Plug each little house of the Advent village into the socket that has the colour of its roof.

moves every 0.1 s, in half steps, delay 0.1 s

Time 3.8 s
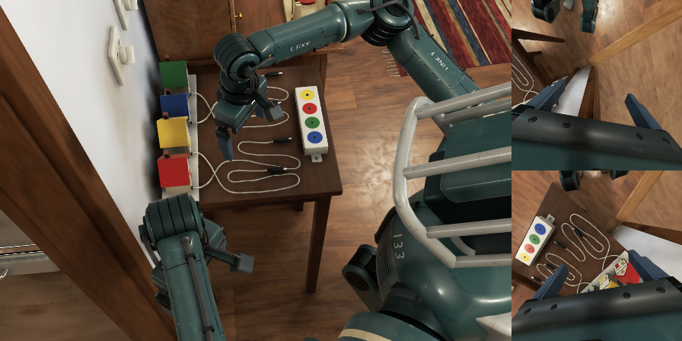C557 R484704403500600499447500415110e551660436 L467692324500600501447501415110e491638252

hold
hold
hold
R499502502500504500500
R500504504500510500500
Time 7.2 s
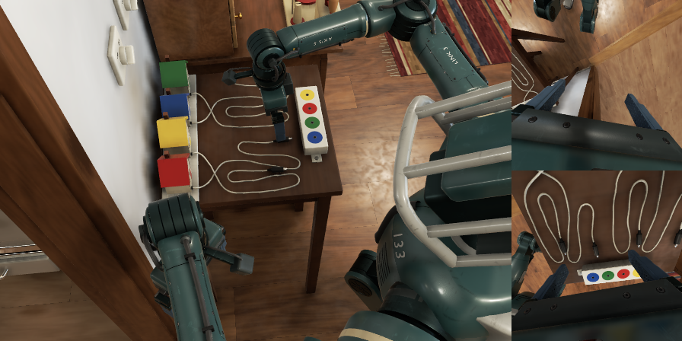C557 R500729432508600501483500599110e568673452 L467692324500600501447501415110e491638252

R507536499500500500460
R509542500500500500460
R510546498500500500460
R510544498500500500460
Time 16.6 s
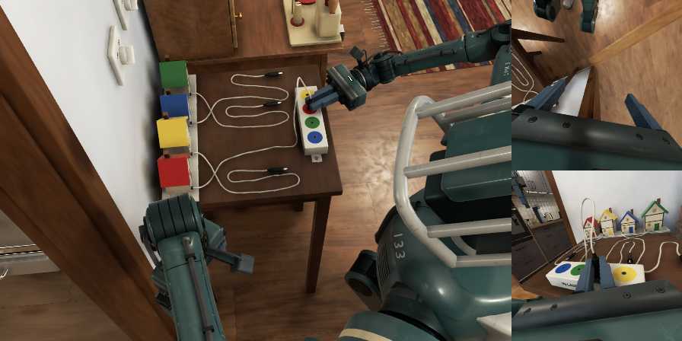C557 R520739450411505454454499589011e629696453 L467692324500600501447500415110e491638252

hold
hold
R499498502
R499496502
hold
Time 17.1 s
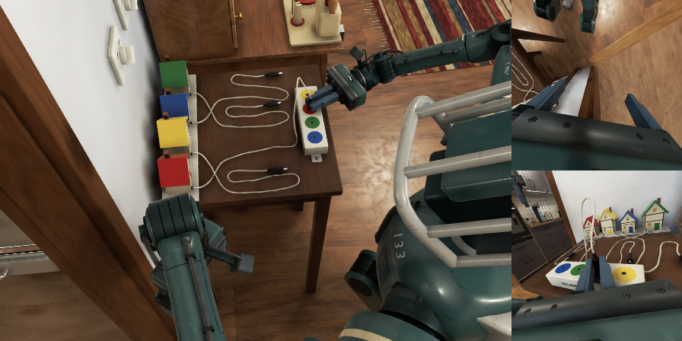C557 R520739450411506454454499589011e629696453 L467692324500600501447501415110e491638252

hold
R500500500500500500500
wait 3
R500500500500500500511
hold
hold
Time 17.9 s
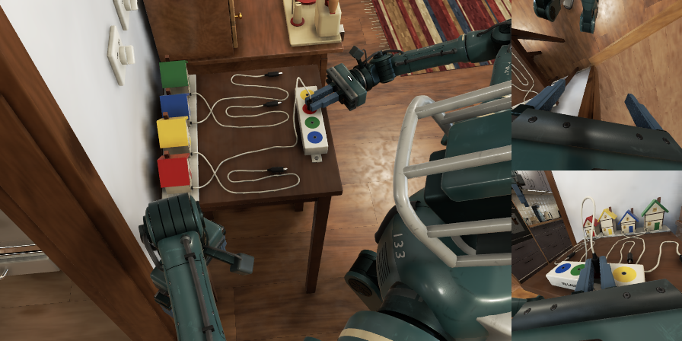C557 R520739450411506454454500589017e629696453 L467692324500600501447500415110e491638252

hold
R505496503501500498500
R514486509503502490500
R521472512505504480504
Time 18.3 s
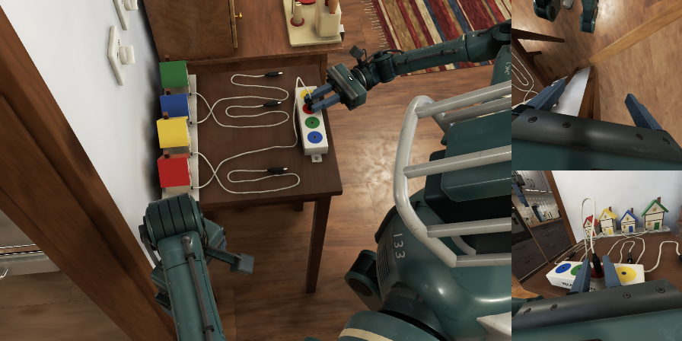C557 R521738450411507454454500589022e630696453 L467692324500600501447500415110e491638252

R520460509508504473500
R513452506510506469505
R504444502509506467500
R498440499509506467504
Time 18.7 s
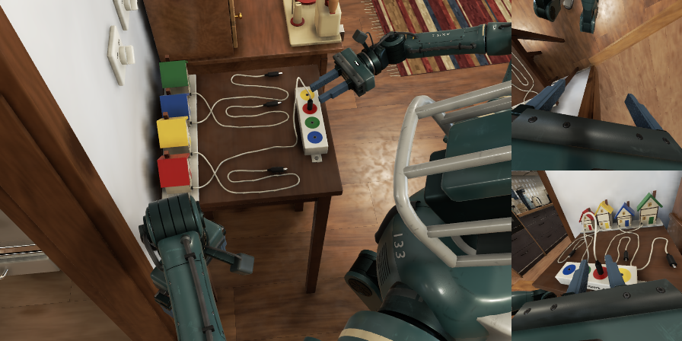C557 R524730452413526458457502590031e638691449 L467692324500600501447500415110e491638252

R498440499509506467500
R497442501510506465505
R496444500510506465500
R490450502509506467500
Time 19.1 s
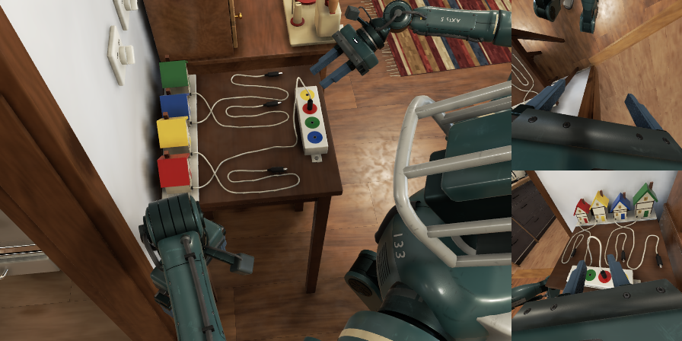C557 R524717452421550465462505592040e639689448 L467692324500600501447500415110e491638252

R481462507509508467500
R469476509509508467500
R454490513509508467500
R446500516509506467503
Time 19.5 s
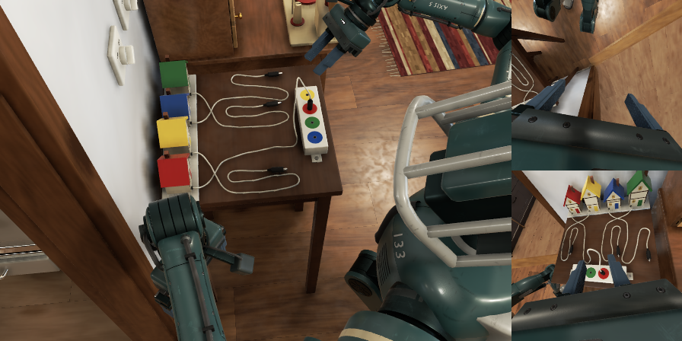C557 R520708453435571473468507595040e627690455 L467692324499600501447500415110e491638252

R444504515511506468500e393482520
R444504515511506468500
R446506516511506468500
R451518514511506468500
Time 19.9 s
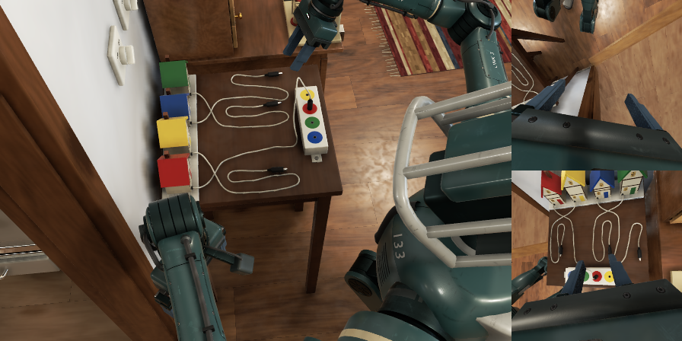C557 R508708457455587482475507596043e603687460 L467692324500600501447500415110e491638252

R463536513511506468500
R475558510511506468500
R484580506510506469500
R492596503510506469500
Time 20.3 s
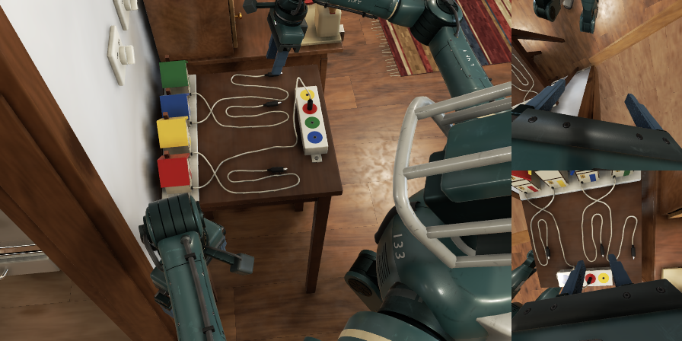C557 R499716460478597491480504598043e583684458 L467692324499600501447500415110e491638252

R496600505510506469500
R496594503509504471500
R497576501507504477500
R497552501505504485500
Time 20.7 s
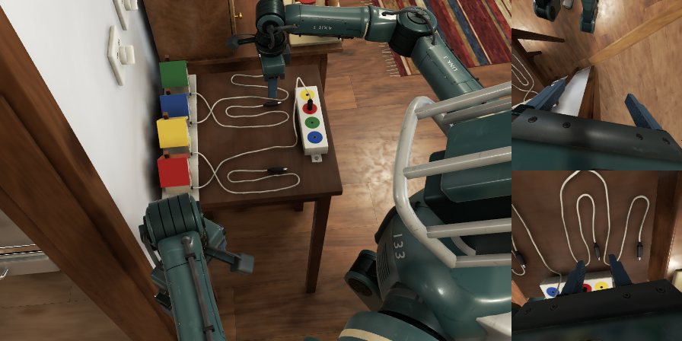C557 R498737460501600499485501599043e572689455 L467692324500600501447500415110e491638252

R499526502503502493500
R500508500
R500502500
hold
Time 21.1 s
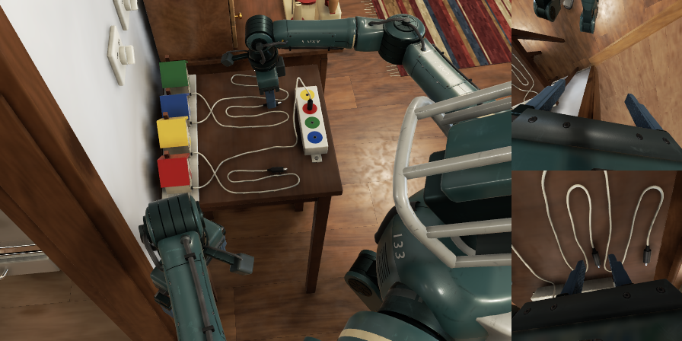C557 R497745461509600501487500599043e568691454 L467692324500600501447500415110e491638252

hold
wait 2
R500500500500498500518
R502506501
R503510499500498500500
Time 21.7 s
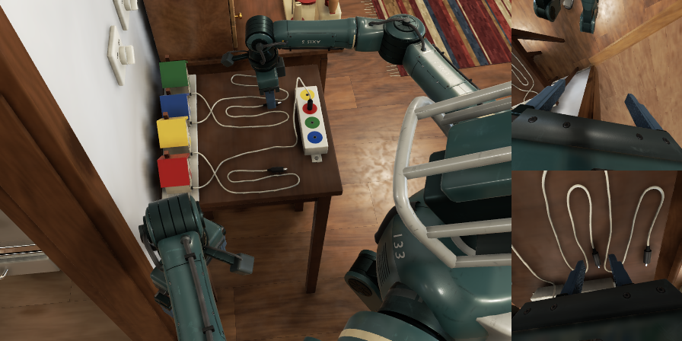C557 R497745460508600501486500599048e568691454 L467692324500600501447501415110e491638252

R503512499500498500500
R503512499501498498500
R503512499
R500510500
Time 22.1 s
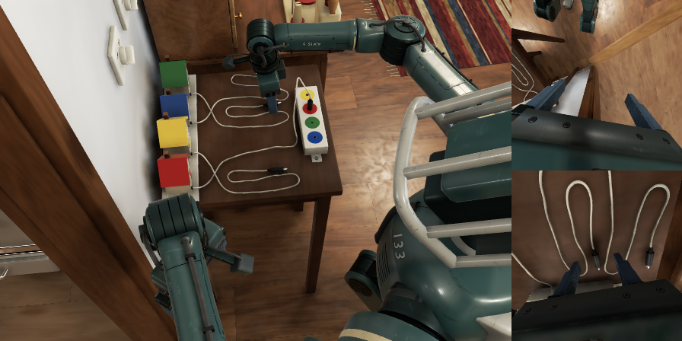C557 R498747460509600502485500599061e568692454 L467692324500600501447501415110e491638252

R500510500
R500510500
R500512500
R500512500
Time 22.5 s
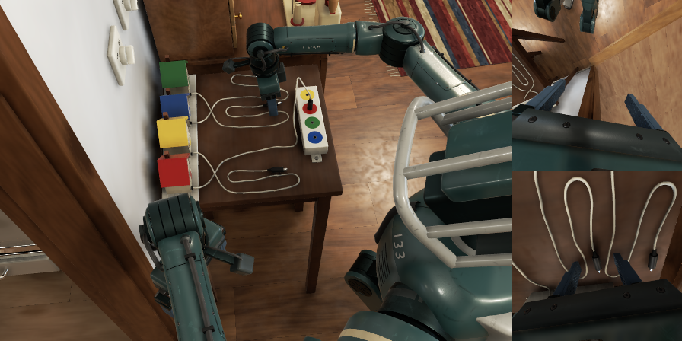C557 R498749460509600502485500599061e568693454 L467692324500600501447501415110e491638252

R500512500
R500512500
R500500500
hold
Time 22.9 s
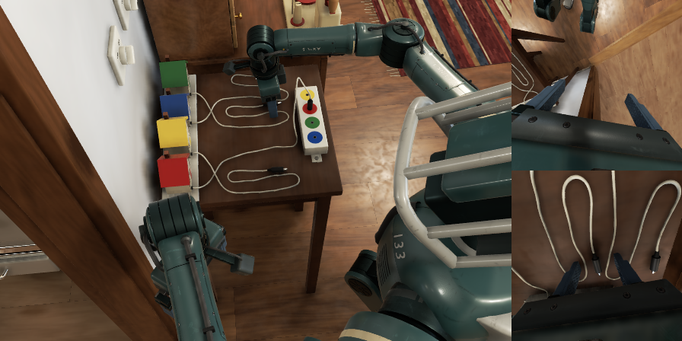C557 R498751460509600502485500599061e568694454 L467692324499600501447501415110e491638252

hold
hold
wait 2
R500496500
R500494500
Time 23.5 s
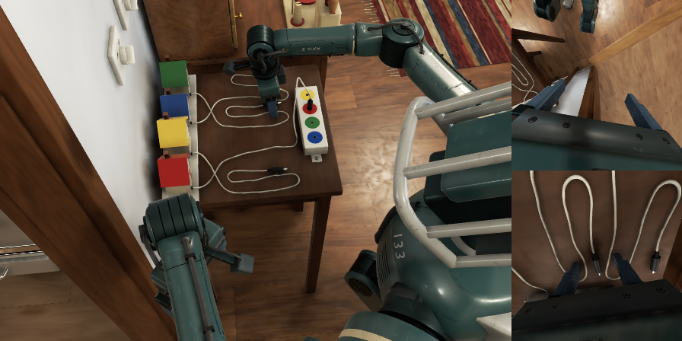C557 R498751460509600502485500599061e568694454 L467692324500600501447501415110e491638252

hold
hold
hold
R500500500500500500460
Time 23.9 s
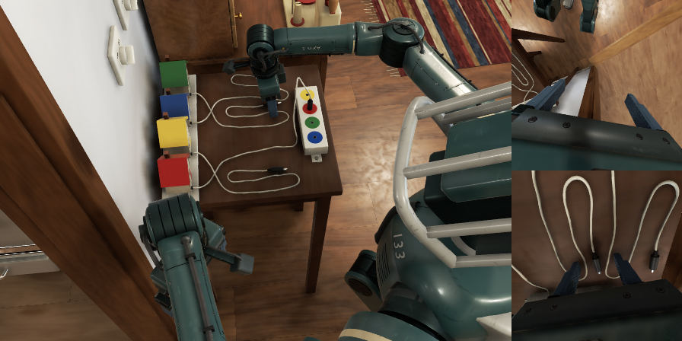C557 R498750460509600502485500599061e568694454 L467692324500600501447500415110e491638252

R500500500500500500460
R500500500500500500460
R500500500500500500460
R500500500500500500463
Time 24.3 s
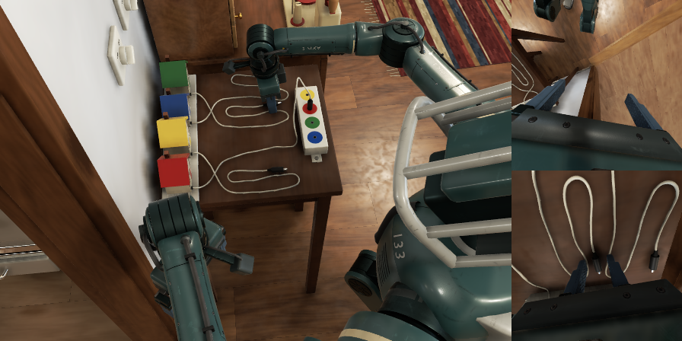C557 R498750460509600502485500599032e568694454 L467692324500600501447500415110e491638252

hold
hold
hold
hold
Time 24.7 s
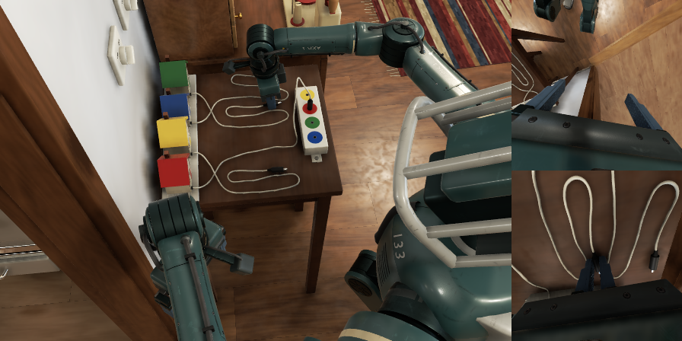C557 R498750460509600502485500599011e568694454 L467692324500600501447500415110e491638252

hold
R500488500497498505500
R500468500496496513500
R500444500492496521500
R501424498490496526500
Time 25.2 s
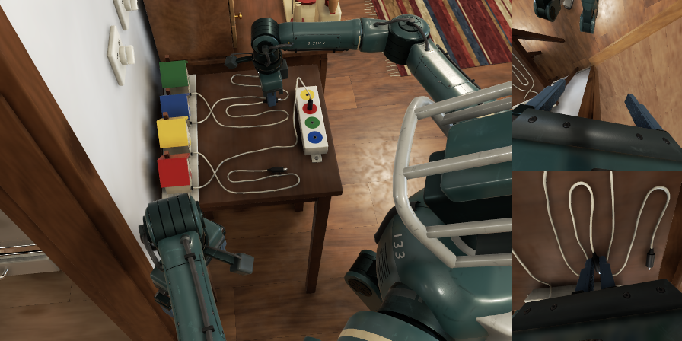C557 R498745460502600499483501599011e571693455 L467692324500600501447501415110e491638252

R502410496490496531500
R504402497490494531500
R504398497490494531500
R504398497490496531500
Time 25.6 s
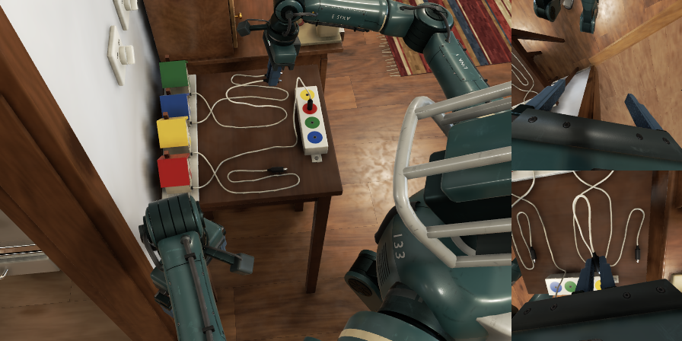C557 R498725460479597491479504598011e582688458 L467692324500600501447501415110e491638252

R508406493490496531500
R516422490490494531500
R528444483490494531500
R542468472487494532500
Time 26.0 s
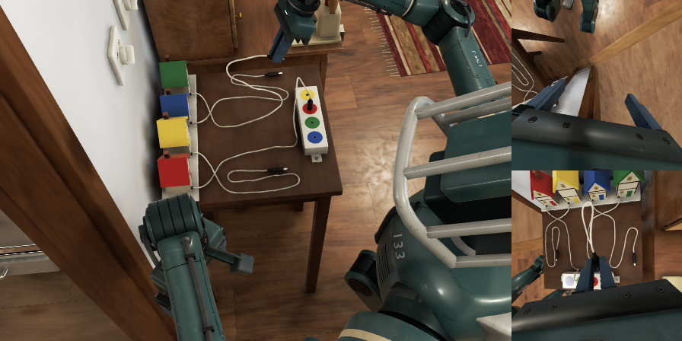C557 R501705458457589483474505596011e592686460 L467692324500600501447501415110e491638252

R552488465487494532500
R557496463489494532500
R558500461489494532500
R561500460489494532500
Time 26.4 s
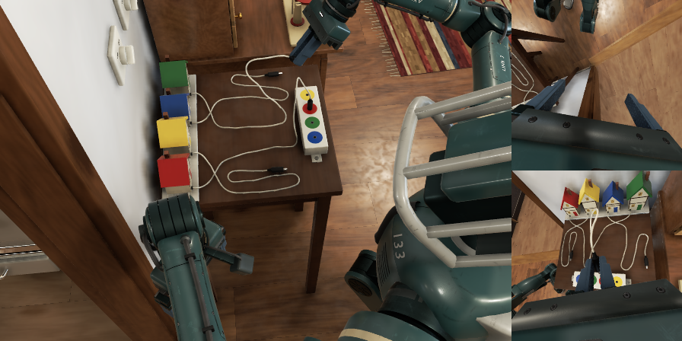C557 R513702450438574474468506595011e613690459 L467692324500600501447501415110e491638252

R556508462489494532500
R546518469489492532500
R532538480487492532500
R518558491489494532500
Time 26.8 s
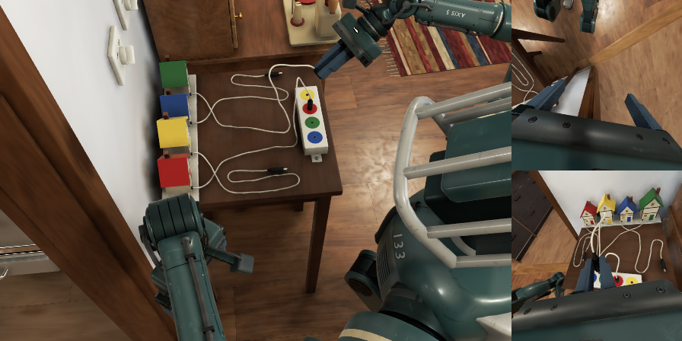C557 R524705442423554465462506592011e637689449 L467692324500600501447501415110e491638252

R508570497489494532500
R503576499489494532500
R498576499491494533500
R493572497492494531500
